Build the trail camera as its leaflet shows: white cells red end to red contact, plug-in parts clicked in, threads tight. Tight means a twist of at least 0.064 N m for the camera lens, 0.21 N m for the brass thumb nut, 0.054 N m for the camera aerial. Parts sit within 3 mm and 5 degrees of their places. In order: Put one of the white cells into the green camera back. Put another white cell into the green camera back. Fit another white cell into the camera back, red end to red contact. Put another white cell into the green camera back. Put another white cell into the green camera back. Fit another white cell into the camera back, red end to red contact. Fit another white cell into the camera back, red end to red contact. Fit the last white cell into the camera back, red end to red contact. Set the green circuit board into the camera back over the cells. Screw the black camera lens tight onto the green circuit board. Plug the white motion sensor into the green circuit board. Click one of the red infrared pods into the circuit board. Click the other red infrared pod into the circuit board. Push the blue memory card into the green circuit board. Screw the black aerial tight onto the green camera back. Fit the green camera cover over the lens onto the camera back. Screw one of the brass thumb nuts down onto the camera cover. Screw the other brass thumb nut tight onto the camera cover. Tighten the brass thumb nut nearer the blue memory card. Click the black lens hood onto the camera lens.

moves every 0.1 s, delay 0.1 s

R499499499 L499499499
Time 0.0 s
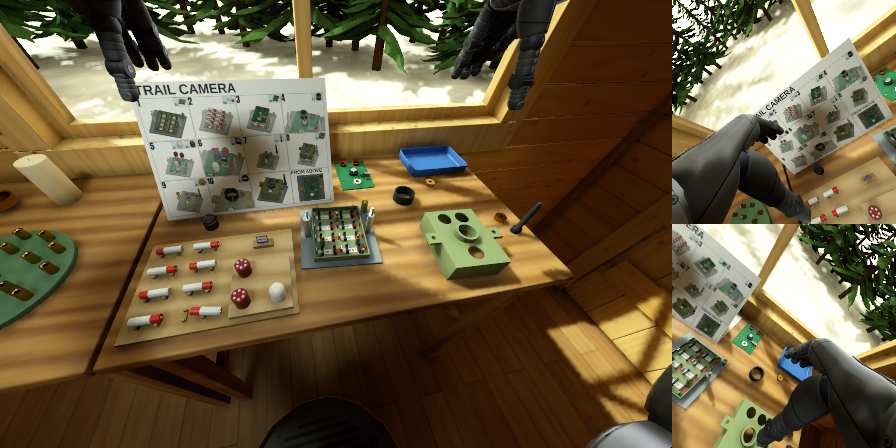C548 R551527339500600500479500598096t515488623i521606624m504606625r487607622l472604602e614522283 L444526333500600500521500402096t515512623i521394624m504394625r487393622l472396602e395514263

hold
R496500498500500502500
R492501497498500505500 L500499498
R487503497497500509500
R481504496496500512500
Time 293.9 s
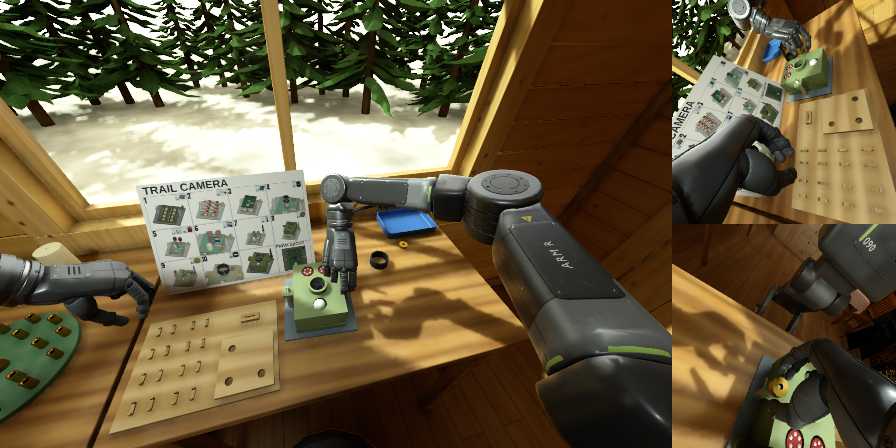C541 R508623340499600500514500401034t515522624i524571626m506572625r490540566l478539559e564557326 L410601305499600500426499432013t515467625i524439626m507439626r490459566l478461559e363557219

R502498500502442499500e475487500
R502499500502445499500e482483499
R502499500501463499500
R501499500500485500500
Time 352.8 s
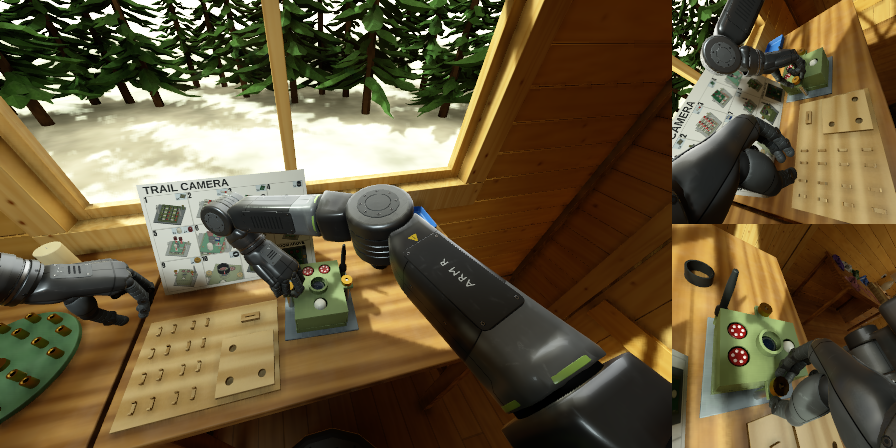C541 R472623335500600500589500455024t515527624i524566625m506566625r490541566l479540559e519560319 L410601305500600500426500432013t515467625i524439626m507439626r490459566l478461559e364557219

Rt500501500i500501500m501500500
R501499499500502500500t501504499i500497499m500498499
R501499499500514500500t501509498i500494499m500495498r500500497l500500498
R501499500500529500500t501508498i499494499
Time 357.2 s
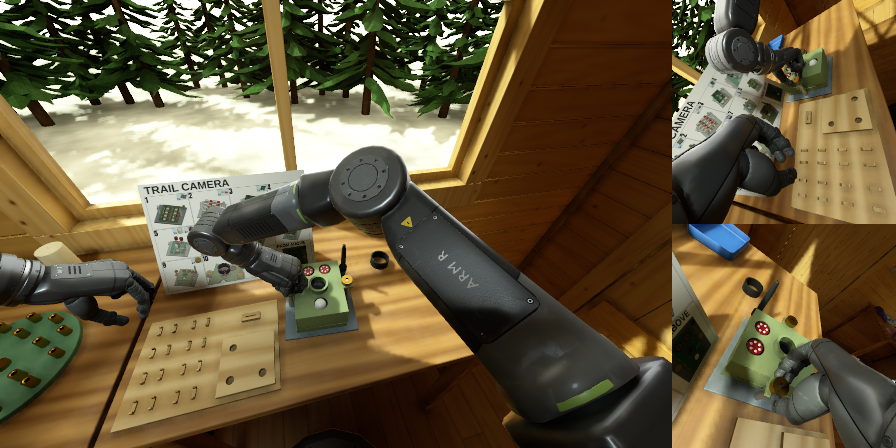C541 R473624335501600501600499498019t516529624i524564625m506564625r490543556l478542551e515544316 L410601305500600500426500432013t515467625i524439626m507439626r490459566l478461559e364557220

hold
R501499500500500500500
hold
Rt502512497i498493498m500494498
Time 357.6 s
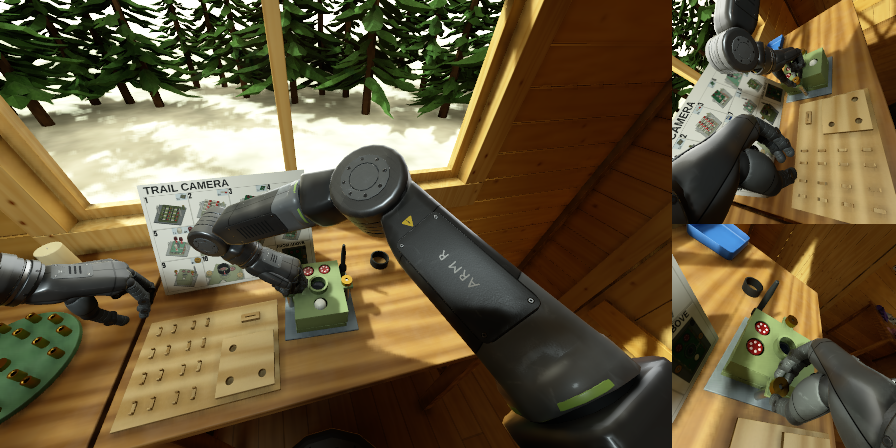C541 R473624335500600501600500498020t516529624i524564625m506564625r490543556l478542551e515544315 L410601305499600500426500432013t515467625i524439626m507439626r490459566l478461559e364557219

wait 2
Rt502507498i500496499m500497499
R500499500498498500500t501501500i501500500m500499500e503507502
R501499500498486500500t501499500i500501500m500501500e508509506
R501499500498472500500t500499500i500502500m500501500e515509509
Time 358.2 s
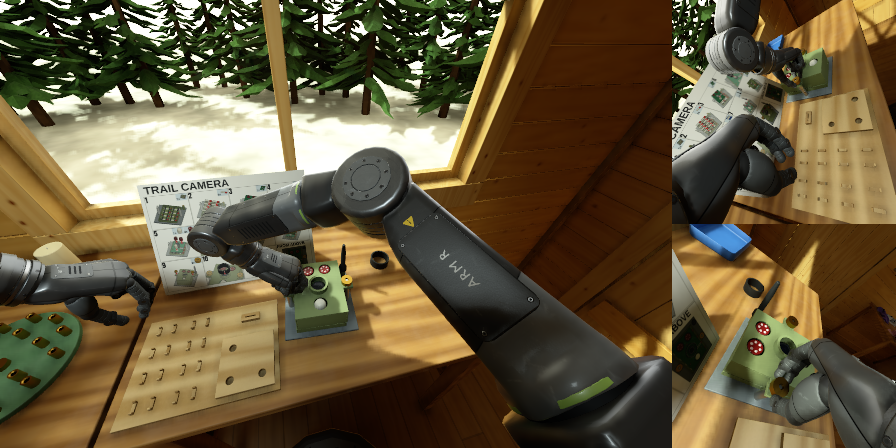C541 R473624335500600501600500502021t515528624i524565625m506565625r490543556l478542551e515545316 L410601305500600500426500432013t515467625i524439626m507439626r490459566l478461559e364557220

R501499500499458500500t500498500i500503500m500502500e524516514
R501500499499447500500t500498500i500503500m500503500e535526518
R501499499500443501500t500495500i500505500m500506500r500499502l500499501e539522517
R501498500500443501500t499496500r500498506l500500503
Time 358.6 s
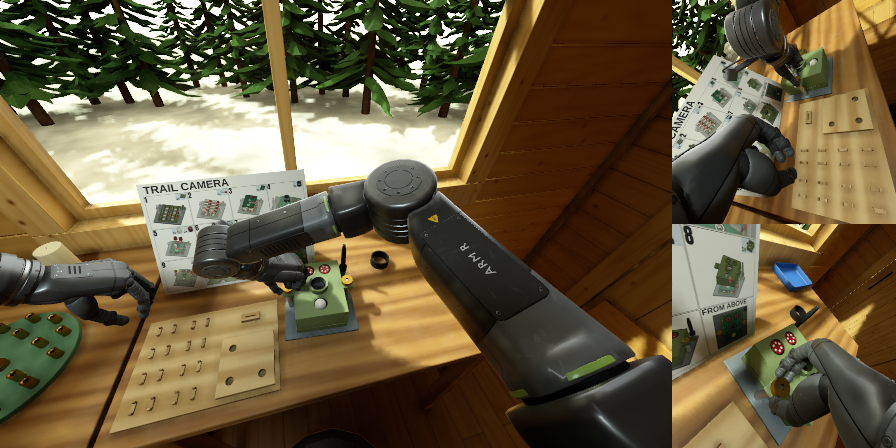C541 R473624335500600499578501562027t516525624i524568625m506568625r490543556l478542551e526552321 L411601305500600500426500432013t515467625i524439626m507439626r490459566l478461559e364557219

R501498500501442500500t499498500r500499505l500499504
R501498499501442500500l501498506e541484507
R501499499500442500500r500500502e545485505
R501499499499444500500r500500502
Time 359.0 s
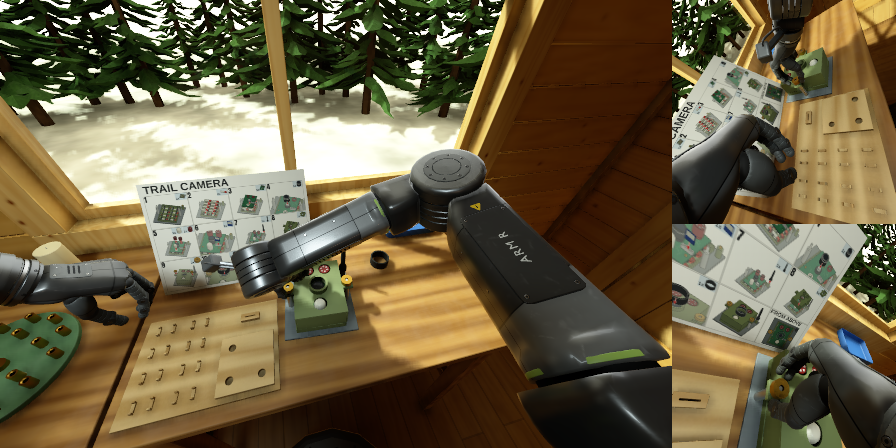C541 R472623335500600500505500600034t515522624i524571625m506572625r490541561l478540557e542550326 L410601305500600500426500432013t515467625i524439626m507439626r490459566l478461559e364557219

R501499499500443501500r500500502l500500502e548491500
R502500500500444501500r500500502
R502499500500451501500r500500502
R501500500499459500500e517489497
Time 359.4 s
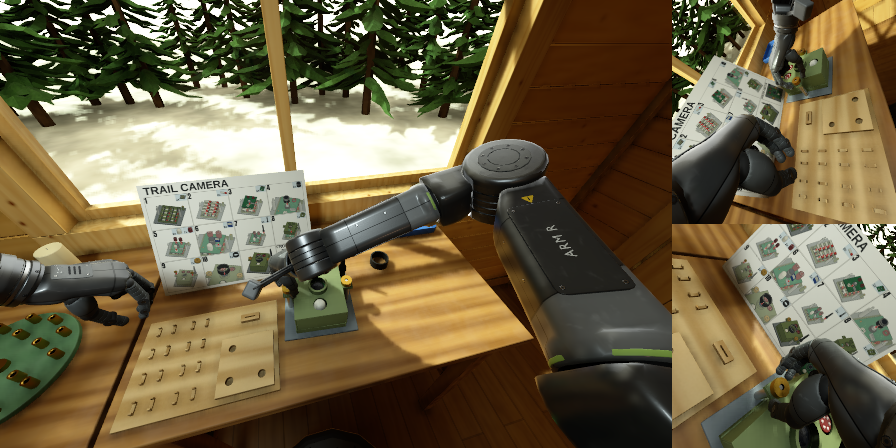C541 R472624335501600500430500571034t515522624i524571625m506572625r490541564l478539559e561546326 L410602305499600500426500432013t515467625i524439626m507439626r490459566l478461559e363557219

R500499500499464500500r500499501l501500500
R501498501500468501500
R501498502500472501500r500499501
R501499501500474501500e507515502
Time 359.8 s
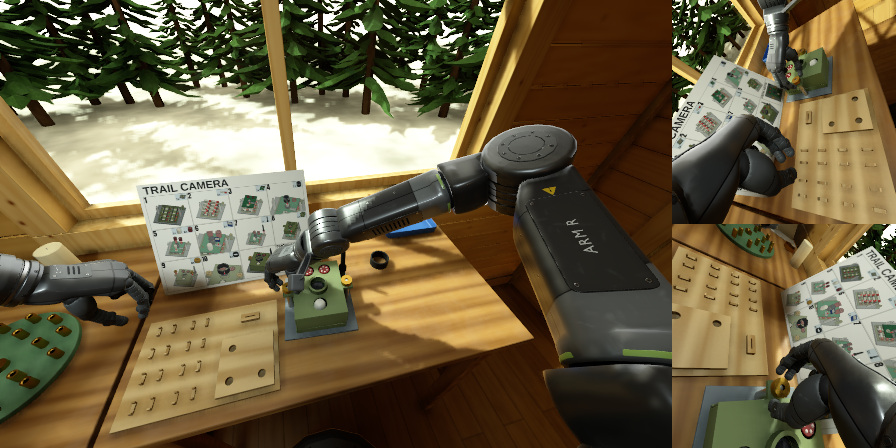C541 R472623335501600500404501528034t515522624i524571625m506572625r490540566l479539560e566541324 L410601305500600500427500432013t515467625i524439626m507439626r490459566l478461559e363557219

R501499500500474500500e512536504
R501500499500471500500e511551504
R501499500500466500500e502558502
R501500499500461500500e490557500
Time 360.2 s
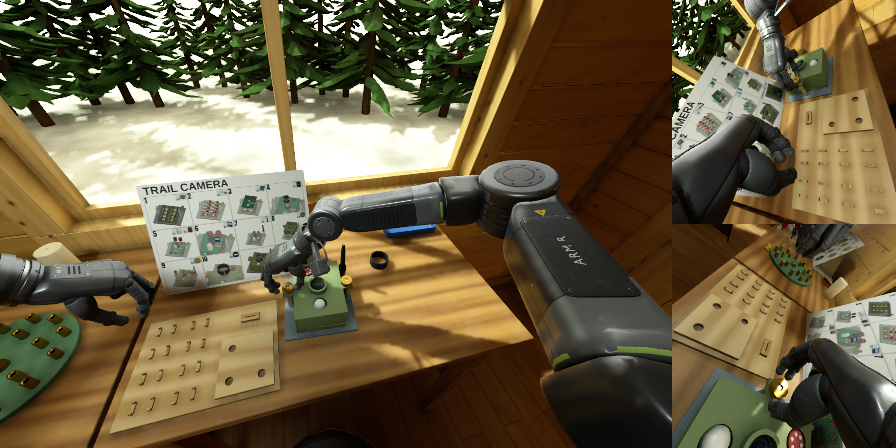C541 R472623335501600500401501488034t515522624i524571625m506572625r490540566l479539560e569553325 L410601305499600500426500432013t515467625i524439626m507439626r490459566l478461559e363557219

R502499500500455500500
R501499499500448500500
R500499499500443501500
R500499499500442501500e442499499
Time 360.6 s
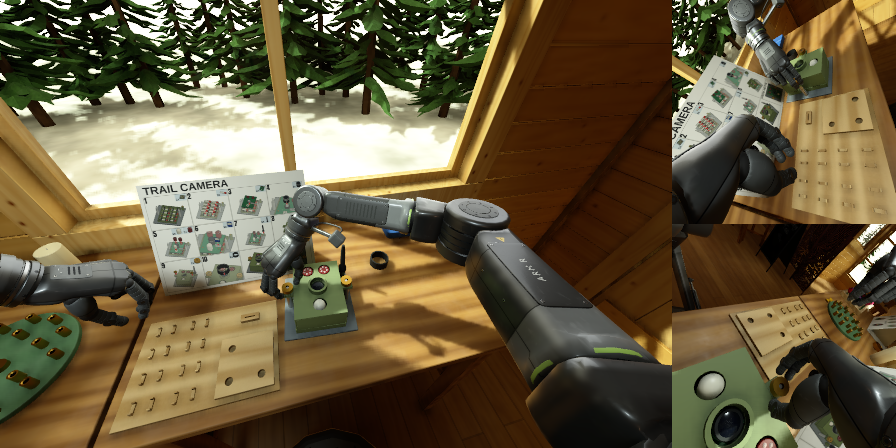C541 R472624335501600500431500427034t515522624i524571625m506572625r490540566l479539560e560570326 L410602305499600500426500432013t515467625i524439626m507439626r490459566l478461559e363557219

R501499499501442500500e440489495
R502498500502442500500
R502498500501454500500
R502499500501477499500
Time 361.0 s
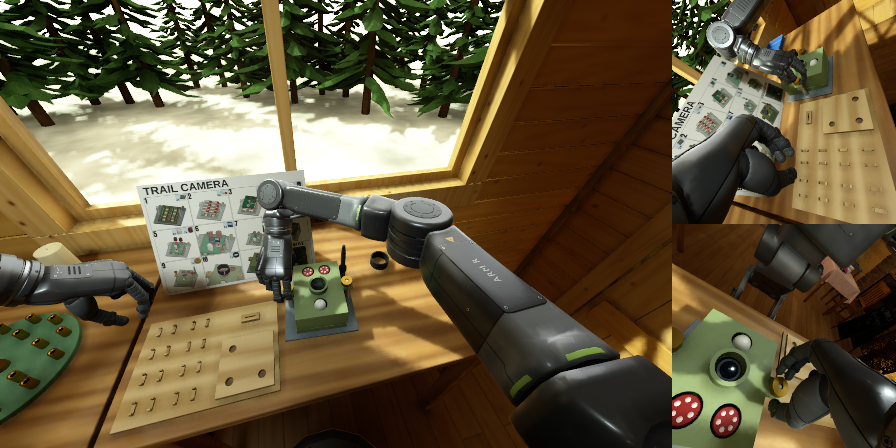C541 R472624335499600499507499400034t515522624i524571625m506572625r490540566l479539560e536569324 L410602305499600500426500432013t515467625i524439626m507439626r490459566l478461559e364557219

hold
hold
hold
Rt500504500i499495500m500495500
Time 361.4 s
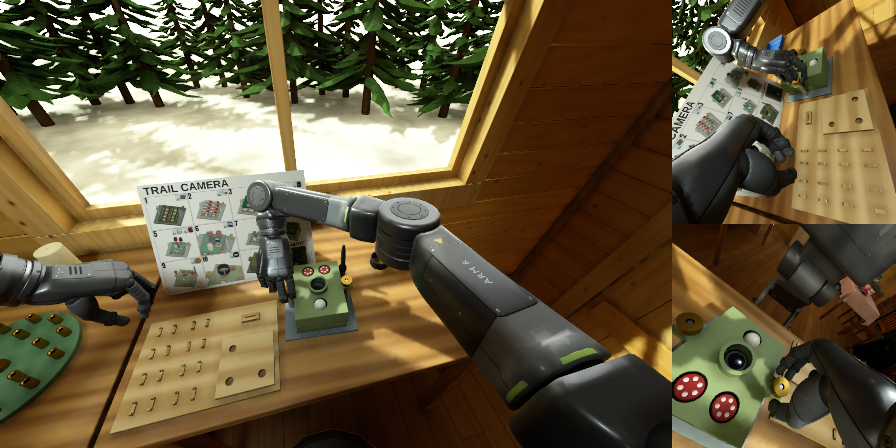C541 R473624335500600500519500402034t515522624i524571625m506572625r490540566l479539560e531568323 L410602305499600500426499432013t515467625i524439626m507439626r490459566l478461559e363557219

R500499499500501500500
Rt500504500i500495500m500495500
Rt500504500i500495500m500495500
Ri500495500m500495500
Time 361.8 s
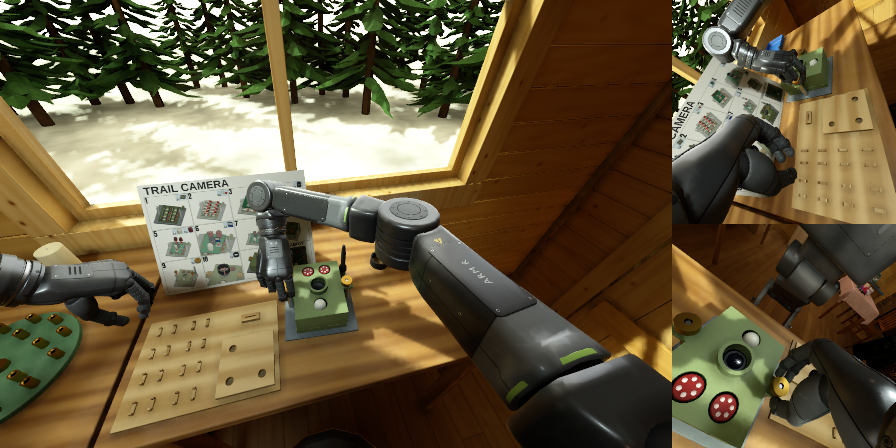C541 R472624335500600500518500402024t515527624i524566626m506566626r490540566l479539560e531568323 L410602305500600500426500432013t515467625i524439626m507439626r490459566l478461559e364557219

Rt500501501i500499500m500499500
Rt501510497i499494498m500495497r500500499l500500499
R501499500500502500500t502521493i498489496m500490495r500500497l500500497
R501499499500514500500t503529489i498485495m499486494e511499504
R501499499501529500500t502527490m499486494r500500497l501500497
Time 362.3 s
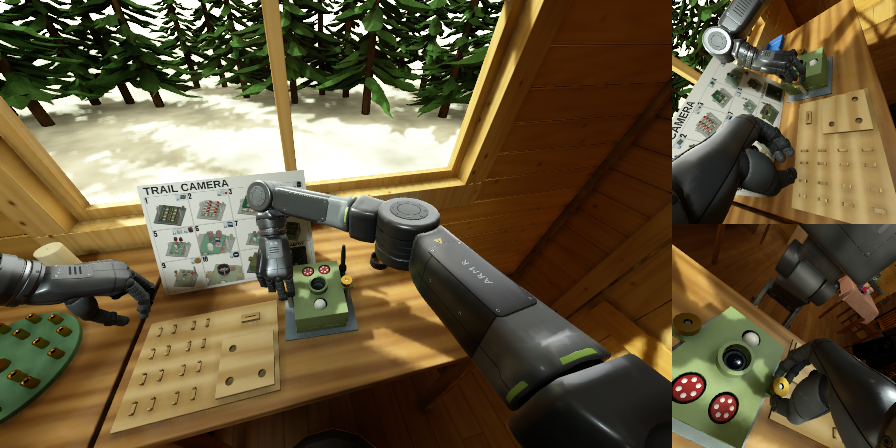C541 R472624335500600500517500401020t515529624i524564625m506564625r490540565l479539558e531568323 L410602305500600500426500432013t515467625i524439626m507439626r490459566l478461559e364557219

R501499499501543500500t502527490i498485495m499485494r500500497
R501499499500552500500t503527489l501501498e553504507
R501499500500556500500r500500497l500500498
R501499500500557500500e556497501
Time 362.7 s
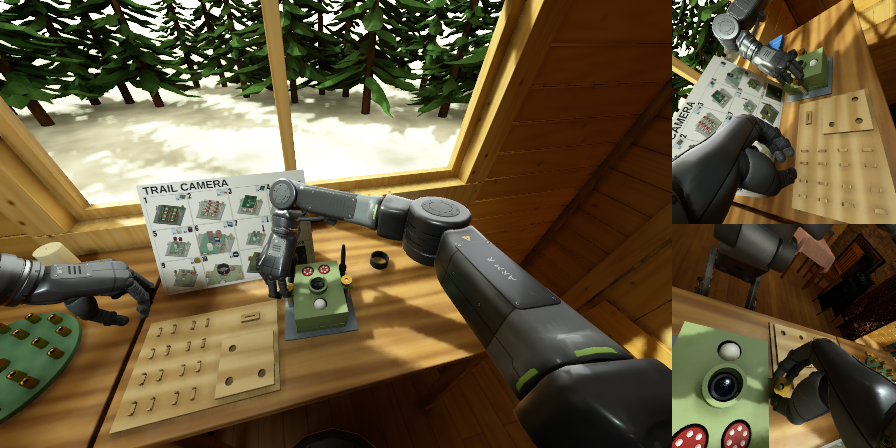C541 R472624335501600501461501408018t515530624i525562625m506563625r490540561l479540555e547569326 L410601305500600500426500432013t515467625i524439626m507439626r490459566l478461559e363557219

R501499500500553501500r500501497l500500498
R501499500500551501500e539480498
R501499499500544501500
R501499499500538501500r500501498l500501499
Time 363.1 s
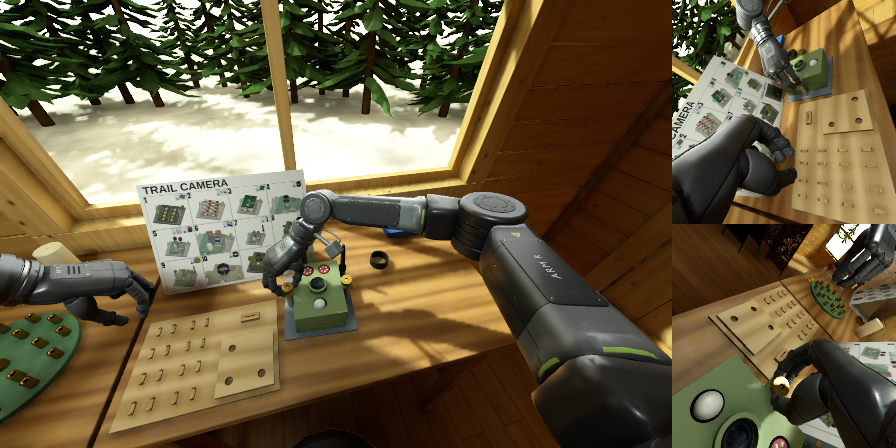C541 R472624335501600500407501463018t515530624i525562625m506563625r490540558l479540553e567565326 L410601305500600500426500432013t515467625i524439626m507439626r490459566l478461559e363557219

R500499500500535501500e507474499
R500499499500533500500e504483499
R501499499500534500500t504528489r500502499l500501499e500497500
R501499500500536500500
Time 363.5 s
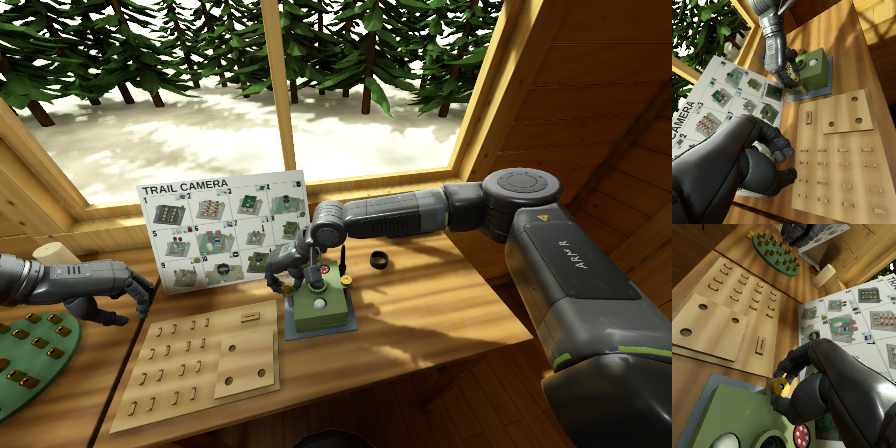C541 R472624335501600500401500514018t514529624i525562625m506563625r490541556l478541552e571556325 L410602305500600500426500432013t515467625i524439626m507439626r490459566l478461559e363557219

R501499500500537500500
R501499500500542500500
R501499500500549500500
R500499500500543500500
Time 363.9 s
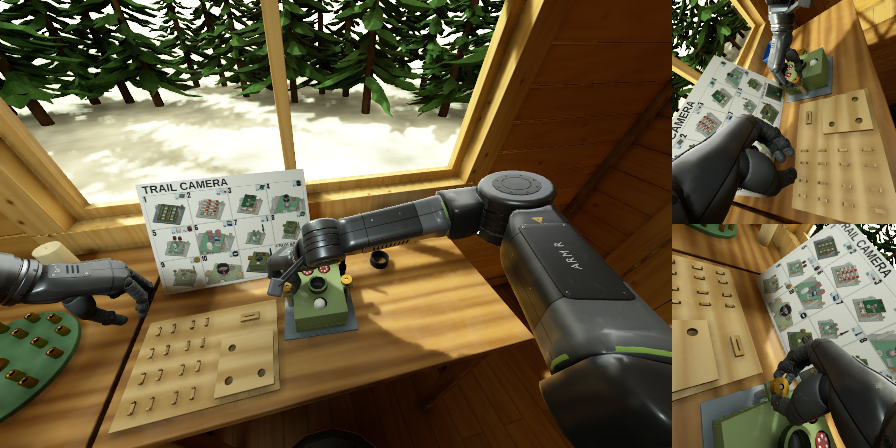C541 R472623335500600500423500564018t514530624i525562625m506563625r490543556l478542551e569558326 L410601305500600500426500432013t515467625i524439626m507439626r490459566l478461559e363557219

R500498500500530500500e476503502
R501498500500521500500
R501499500500519500500
R501499500500519500500t506528489r499500500
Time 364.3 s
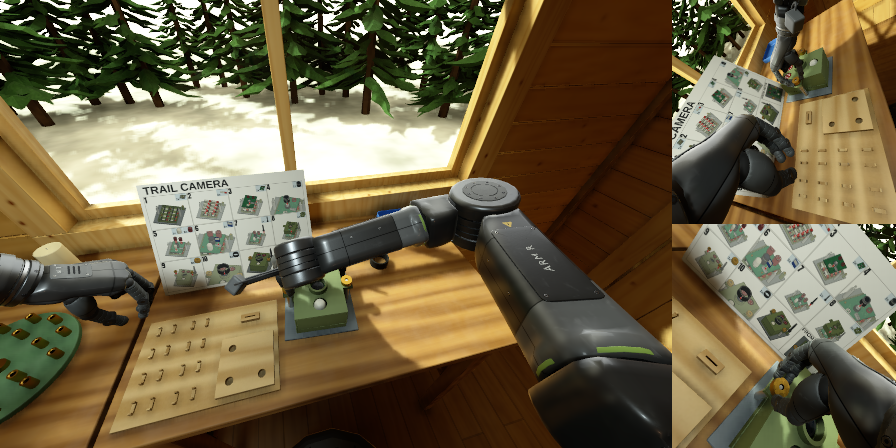C541 R472624335500600500462500593018t514529624i525562625m506563625r490543556l478542551e559562327 L410601305499600500426500432013t515467625i524439626m507439626r490459566l478461559e363557219

R501498500500519500500
R501499500500519500500e482500500
R501499500500518500500
R501498500500518499500
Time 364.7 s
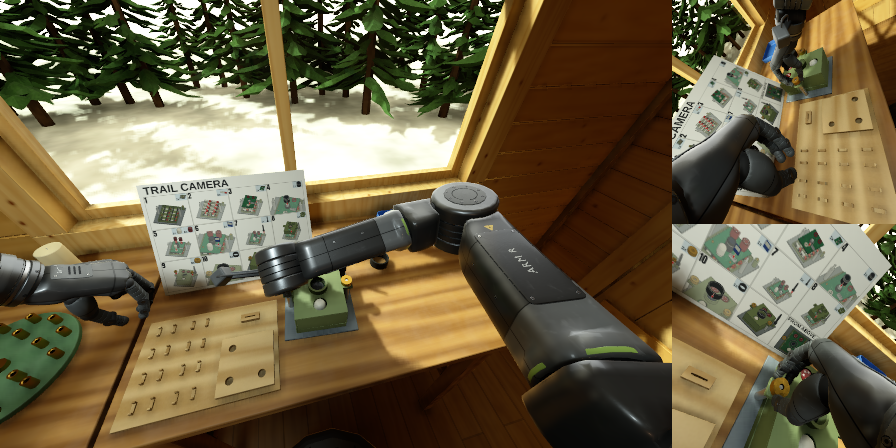C541 R472624335499600500489500599018t513529624i525562625m506563625r490543556l478542551e552563327 L410601305499600500426500432013t515467625i524439626m507439626r490459566l478461559e363557219

R501498500500519499500t508529489
R501499500500519500500
R501499500500519500500
R501499500500519500500e484498498
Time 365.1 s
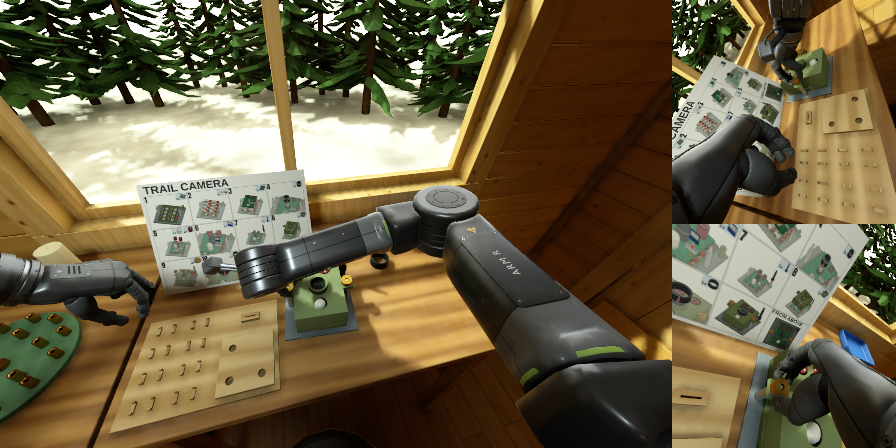C541 R472624335500600500513500599017t512530624i525561625m506563625r490543556l478542551e545565326 L410601305500600500426500432013t515467625i524439626m507439626r490459566l478461559e364557219

R501498500500518500500t511528489i496486495e483491498
R501498500500515500500e486491498
R502498500500510500500
R502498500500507500500e494495499
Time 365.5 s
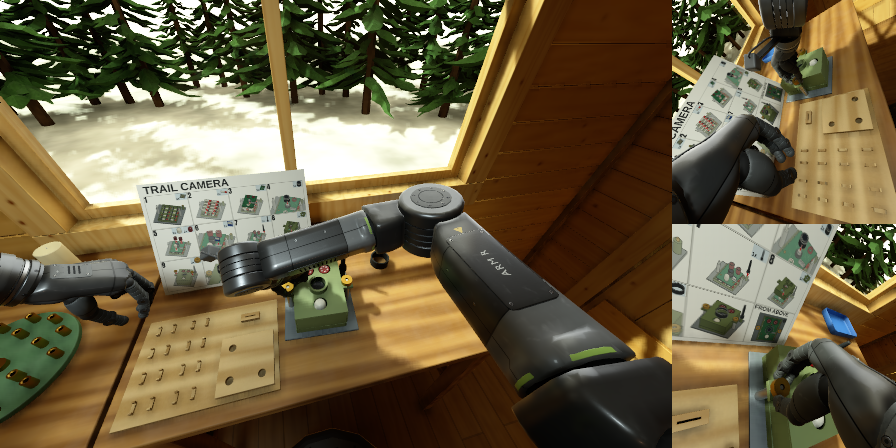C541 R472624335500600500540500591017t511530623i525561625m506563625r490543556l478542551e539563325 L410601305500600500426500432013t515467625i524439626m507439626r490459566l478461559e364557219

R502499499500507500500t513529489
R502499499500507500500e494495499
R502499499499507500500
R502499499500507500500t514529488e492495498
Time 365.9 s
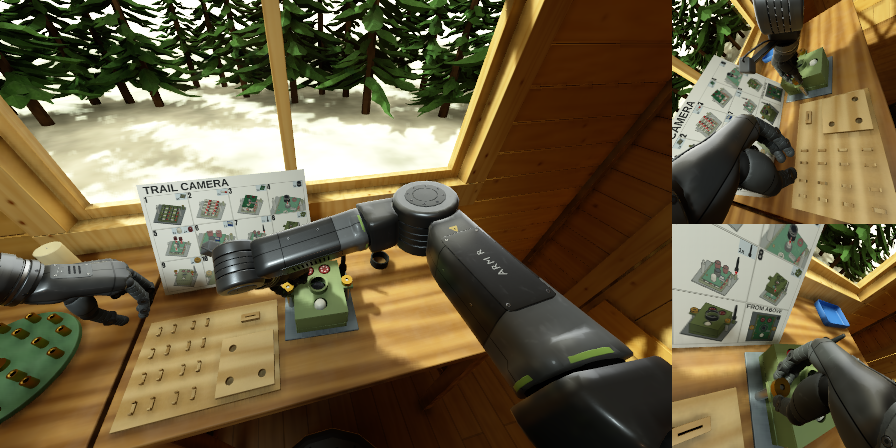C541 R472623335500600500549500587017t511530624i525561625m506563625r490543556l478542551e537562325 L410601305500600500426500432013t515467625i524439626m507439626r490459566l478461559e364557219

R501499499500498500500e500501500
hold
hold
hold
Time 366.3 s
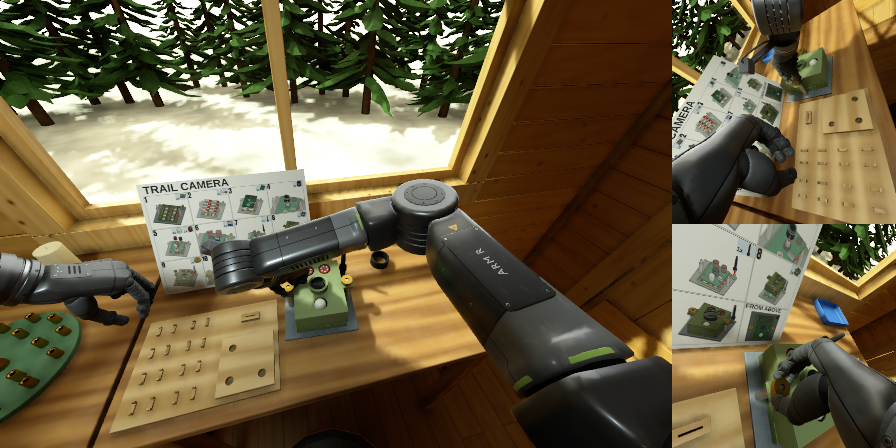C541 R472623335500600500549500587017t513530624i525561625m506563625r490543556l478542551e537561325 L410601305500600500426500432013t515467625i524439626m507439626r490459566l478461559e364557219

hold
R501499500500500500500t507515496i498493498m500492497
Rt499500500i500499500m500499500
Rt500499500i500501500m500501500
R501498499t501499500i500502500m500501500e499493500
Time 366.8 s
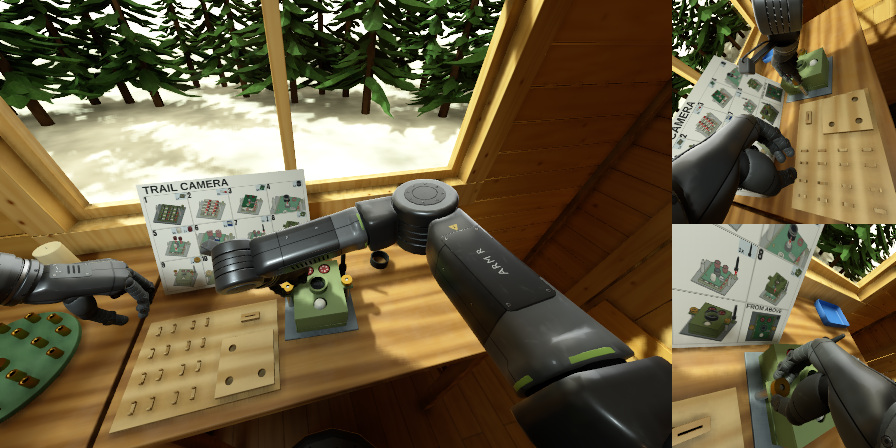C541 R472623335500600500548500588019t513529624i525562625m506564626r490543556l478542551e537561325 L410601305500600500426500432013t515467625i524439626m507439626r490459566l478461559e364557219

R502494499t501499500i500503500m500502500e499486500
R502488499500497500500t501498500i500503500m500503500e501483500
R506485500500488500500t501493500i500509500m500508500r500499504l500499503e512483502
R511485501500478500500i499508500e526483504
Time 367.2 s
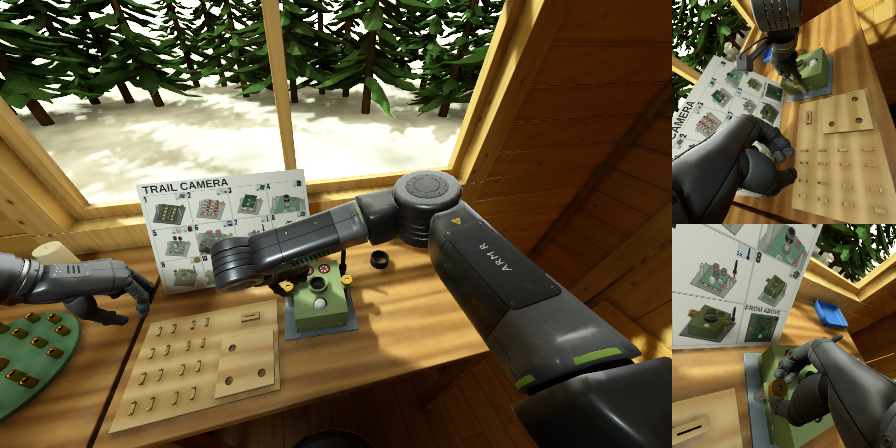C541 R472621335500600500547500588024t513526624i525565626m506567626r490543556l478542551e537557325 L410601305500600500426500432013t515467625i524439626m507439626r490459566l478461559e364557219

R517486502500469501500t501496500r501497504l501498506e539484504
R522488502500463501500m501501500r500499505l501499503e552490503
R524492502500461500500r500499505l500500503e558496500
R524493503500460500500r500500504l500500502
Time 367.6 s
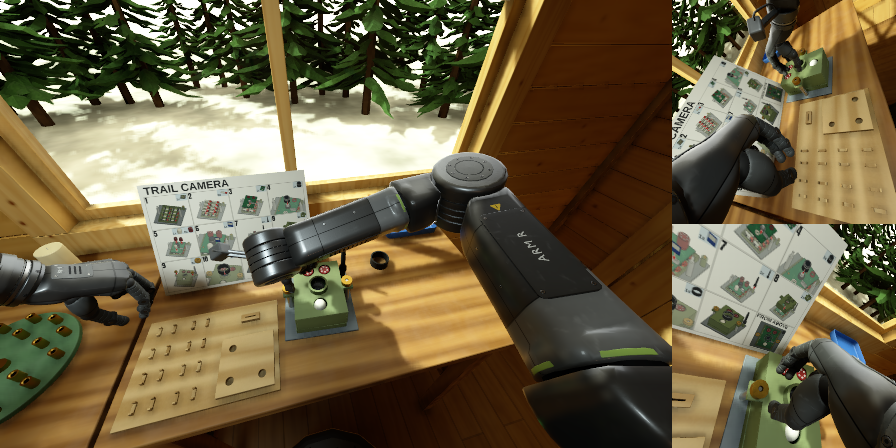C541 R478616336499600500507500600037t514521624i524573626m506573626r490540561l478540556e553551327 L410601305500600500426500432013t515467625i524439626m507439626r490459566l478461559e364557219

R523494503500459500500
R522496502500459500500l501500501
R522497502500459500500r500500501l501500501e552497484
R522497503500460500500e545494482 Le500501500
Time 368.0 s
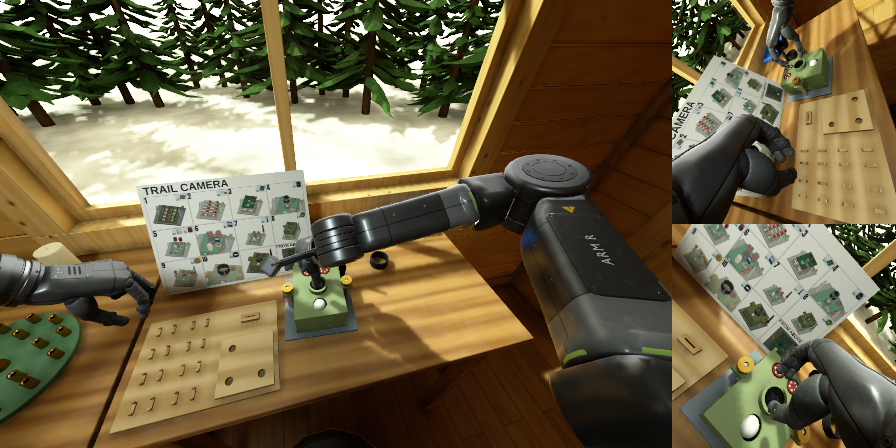C541 R488614337500600500449500586038t515520624i524573626m507573626r490540565l478540558e578550323 L410602305500600500426500432013t515467625i524439626m507439626r490459566l478461559e363557219

R521497502499462501500e535495483
R519495503500465501500
R519499503500467500500
R518497504500468501500
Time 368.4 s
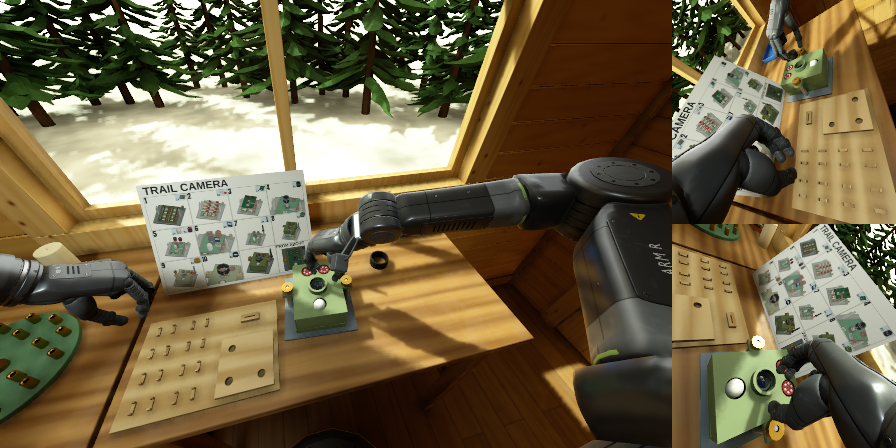C541 R496613338500600499412501547038t515520624i524573626m507573626r490540566l479540559e594548316 L410601305500600500426500432013t515467625i524439626m507439626r490459566l478461559e363557219

R519498503500468501500e513521494
R520501502500469500500e510530496
R520504502500470500500
R515508501500476500500
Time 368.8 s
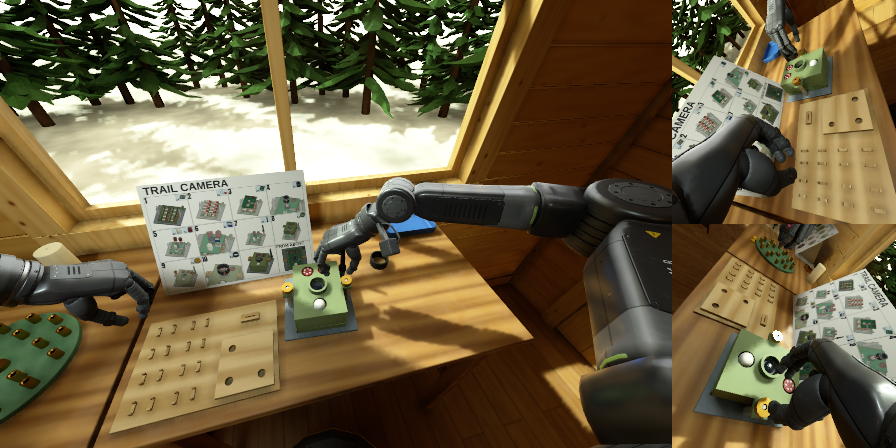C541 R504613339500600499400500503038t515520624i524573626m507573626r490540566l479540559e600556313 L410601305500600500426500432013t515467625i524439626m507439626r490459566l478461559e363557219

R508511500501484500500
R503508500500491500500
R501502500
R501500499
